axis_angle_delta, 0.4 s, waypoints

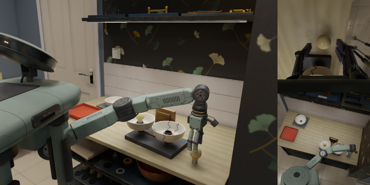R 427 -626 942, 0 -1 -100, -93 38 0, 74. Base. Camera -504 -594 1455, 93 24 -29, 26 -97 1

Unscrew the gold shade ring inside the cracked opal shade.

position: 2.0 3.4 6.4; rotation: 0.01 -0.01 -1.00 40.5
